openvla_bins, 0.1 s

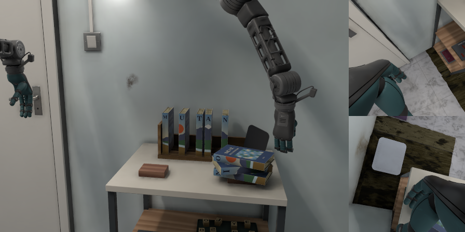R 404 87 1157, 40 51 76, -35 85 -38, 43, tips 15 18 124, 21 76 125, 4 76 125, -13 76 121. L -583 -27 1269, -1 94 -35, -9 -35 -93, 96, tips 15 12 123, 21 -106 124, 4 -106 125, -13 -107 122. Base. Camera 507, 0 -97 -23

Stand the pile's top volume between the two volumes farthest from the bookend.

127 134 130 128 128 128 114 128 128 128 128 128 128 128 128 128 128 128 128 128 128 128 128 128 128 255 128 128 128 128 128 128 128 128 128 128 128 128 128 128 128
